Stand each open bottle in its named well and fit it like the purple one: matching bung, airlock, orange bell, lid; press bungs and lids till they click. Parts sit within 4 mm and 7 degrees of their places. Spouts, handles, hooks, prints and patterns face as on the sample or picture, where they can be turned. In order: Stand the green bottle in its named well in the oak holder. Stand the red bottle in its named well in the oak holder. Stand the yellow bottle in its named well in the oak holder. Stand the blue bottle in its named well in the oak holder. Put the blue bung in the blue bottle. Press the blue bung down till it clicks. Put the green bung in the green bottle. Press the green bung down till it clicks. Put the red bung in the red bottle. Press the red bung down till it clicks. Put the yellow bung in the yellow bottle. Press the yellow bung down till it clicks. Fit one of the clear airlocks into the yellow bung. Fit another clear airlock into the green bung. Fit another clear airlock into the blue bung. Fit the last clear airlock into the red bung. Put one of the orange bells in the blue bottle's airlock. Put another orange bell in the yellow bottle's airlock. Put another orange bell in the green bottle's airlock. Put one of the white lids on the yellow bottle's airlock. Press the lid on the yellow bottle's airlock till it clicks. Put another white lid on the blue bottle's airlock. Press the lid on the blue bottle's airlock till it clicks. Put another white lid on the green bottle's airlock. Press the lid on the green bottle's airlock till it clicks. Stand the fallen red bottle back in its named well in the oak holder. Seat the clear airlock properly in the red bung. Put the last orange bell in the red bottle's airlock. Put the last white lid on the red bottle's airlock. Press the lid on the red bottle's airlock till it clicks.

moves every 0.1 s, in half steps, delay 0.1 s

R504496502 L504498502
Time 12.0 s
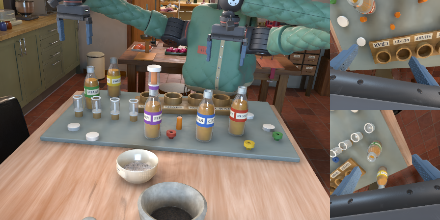C523 R418560542500600500407500538110e391522665 L555570526500600500407500538110e680534526

R508490502
R519480500
R534488498
R547510496
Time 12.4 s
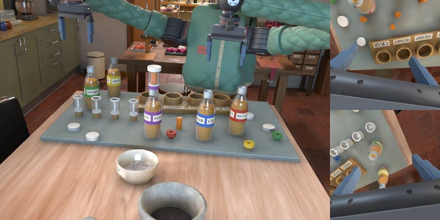C523 R420558541500600500407500538110e391522664 L555570526500600500407500538110e680534526

R550540497 L503498501
R547560496500500500460e502512473
R534564498500500500460
R523558500500500500460
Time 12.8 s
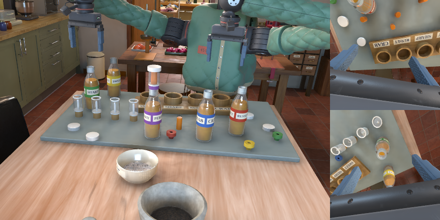C523 R429567540500600500407500538109e392523662 L555570525500600500407500538110e680534526

R514548503500500500460
R508536502500500500467
R504518502
hold
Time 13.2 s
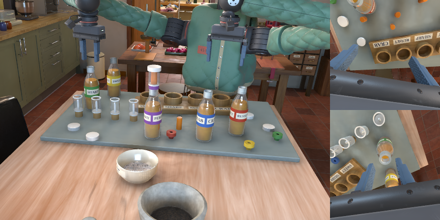C523 R431577540500600500407500538045e391526661 L555570526500600500407500538110e680534526

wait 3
R503498501
R504496502
R504494502
hold
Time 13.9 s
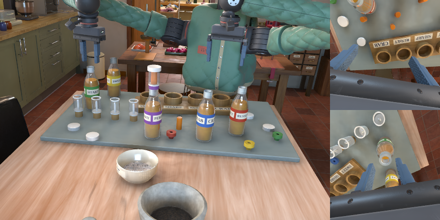C523 R431578540500600500407500538045e391527661 L555570526500600500407500538110e680534526

R504494502
R504496502
hold
R503504501
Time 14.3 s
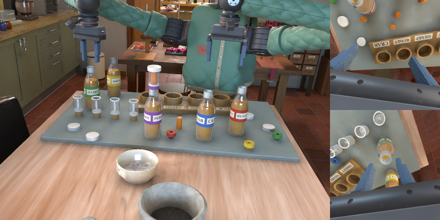C523 R431577540500600500407500538045e391526661 L555570526500600500407500538110e680534526

R503520501e502504487
R501532502
R501536502
R501532502
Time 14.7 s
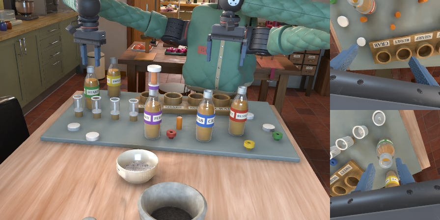C523 R431582540500600500407500538045e390527661 L555570526500600500407500538110e680534526

R503520501
R504510502
R504502502
hold
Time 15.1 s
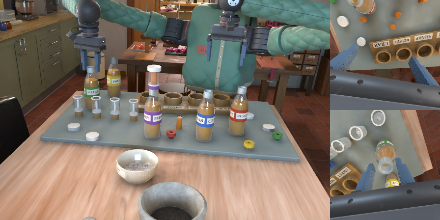C523 R431587540500600500407500538045e390529660 L555570526500600500407500538110e680534526

R503496501497500499473
hold
R501496502500500500500
hold
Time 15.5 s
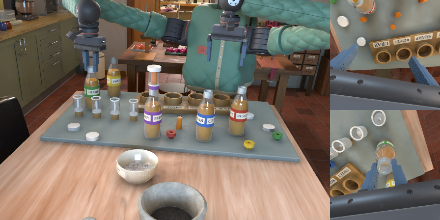C523 R431586540500600499407501538028e389530661 L555570526500600500407500538110e680534526

R504494502 L503496501
R508474502 L506482491
R517450504500502500500e511478484 L512466478
R538432507500506500500 L523466450
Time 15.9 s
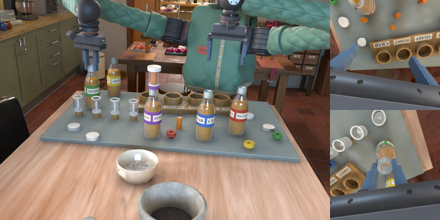C523 R432584540500600500408500538028e390529661 L556568524500600500407500538110e680533526

R564428512500508500500 L536482426500500500460
R586438513498512501500 L543508410500500500460
R598446514498514501500e524462466 L541530406500500500460e516530499
R601458515500514500500e527460464 L534542422500500500460
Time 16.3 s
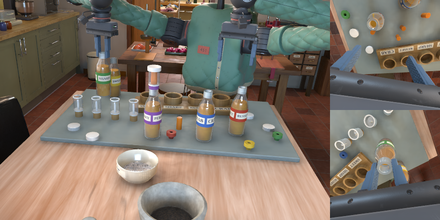C523 R445572542500600499410500544028e392523659 L562566509500600501407500538087e684536527

R605464517500514500500e530462460 L525546442498500501469
R606468519500516500500e531464455 L516542464
R606472519500516500500e532464454 L508534483
R609474519500516500500e536462452 L502518496
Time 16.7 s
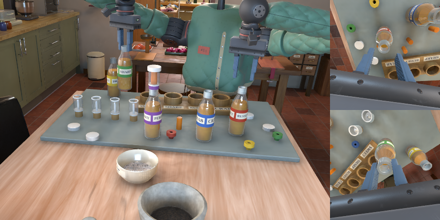C523 R466565545500600500416500554028e398514654 L567576497500600501407500538045e688541528

R607482520500516500500e538466451
R609486519500516500500e540466447 L499498503
R608492518500516500500e543466445
R608498518500516500500e545466444
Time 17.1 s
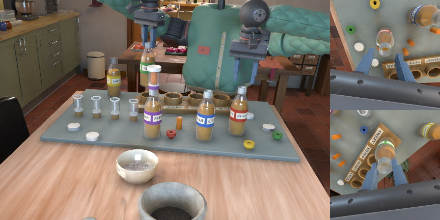C523 R488563549500600500422500563028e405506646 L567578497500600500407500538045e688542528

R600508518499516498500e544472446
R583518516500512500500e538482448
R565526514500510500500e531492452
R541528510e519502462
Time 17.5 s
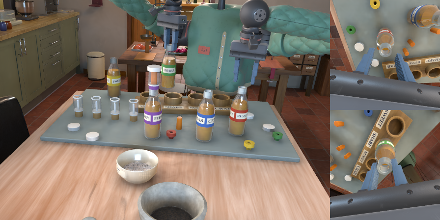C523 R508566552499600500429500570028e414499637 L567578497500600500407500538045e688542528

R520526506499504498500e511508472
R506516506
hold
R499496503
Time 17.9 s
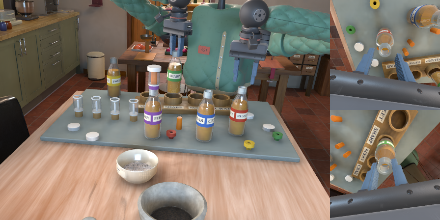C523 R512571552500600500431500572028e416498633 L567578497500600500407500538045e688542527

hold
hold
hold
R498496504 L498496504
R494496506 L497494507
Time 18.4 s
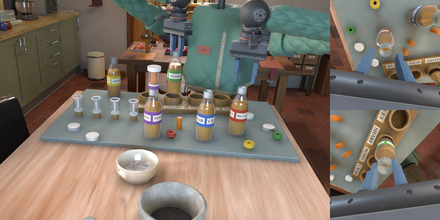C523 R513571552500600500431500572028e416498633 L567578497500600500407500538045e688542528

hold
R498496504
hold
L499496503
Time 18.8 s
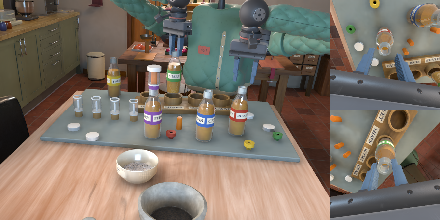C523 R512571553500600500431500572028e416499633 L567577497500600500407500538045e688542528

R498498501 L499502503
R500506500 L499516503
R502516499 L499530503
R503522501 L498536501
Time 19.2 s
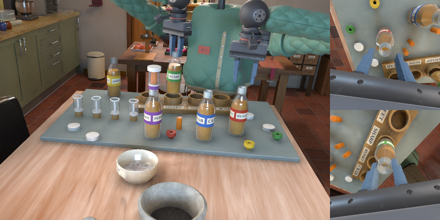C523 R512572552500600500431500572028e416499633 L567579497500600500407500538045e688542527

R499524503501500502500 L498534501
R498522504 L499522503
R499522506e501514483 L500510504500500500473
R500518504e500512486
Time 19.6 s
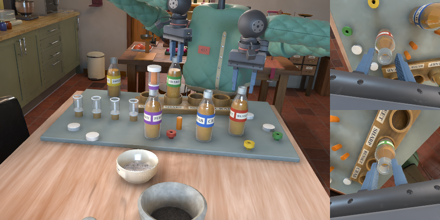C523 R512577552500600500431500572028e416501630 L567586497500600500407500538045e689546527

R500514504e500512486
R499508503e502510487
R499504503500500500513
R499502503
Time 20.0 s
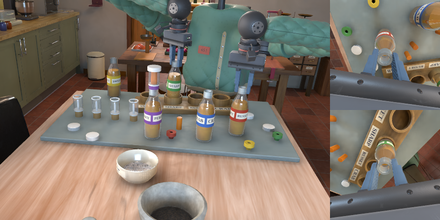C523 R512581552500600500431500572028e416502630 L567587497500600500407500538028e689546527

hold
hold
R498488504 L496488505
R498464504 L489464509499502498500
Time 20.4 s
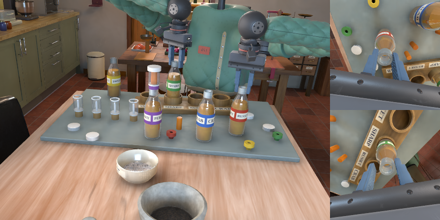C523 R513582552499600500431499572041e416502629 L567587497500600500407500538028e689546527

R490444506499498498500 L475440520499506498500e468472490
R475436513499496498500 L453426539500510500500e450462484
R453442522500492500500 L433428556498512501500e438464480
R425452530500486500500e459516556 L423436569498516501500e430466478
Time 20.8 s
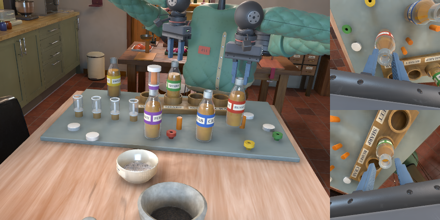C523 R511573553500600500430500571041e414500634 L563578500500600500409500541028e684541526

R405468536500482500504e448532568 L427450579500518500500e429470481
R393480541500482500500e442542576 L432456587500518500500e433472483
R394492542500482500500e445548574 L439466595500518500500e436476484
R394498542500480500500e446554576 L449476603500520500500e439480486
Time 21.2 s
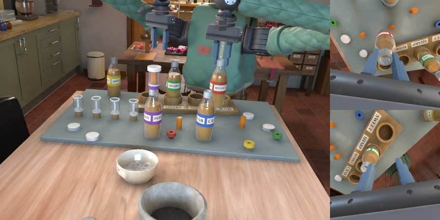C523 R493566559500600500422500563045e404505649 L548567515500600500414500551028e672533523

R396504541501480502500e451558573 L459484608500520500500e446484489
R396508541501480502500e456560572 L470494611500520500500e451486490
R398514540501480502500e460560572 L481506606500518500500e459490490
R402518540500482500500e465558569 L491516591500516500500e469500491
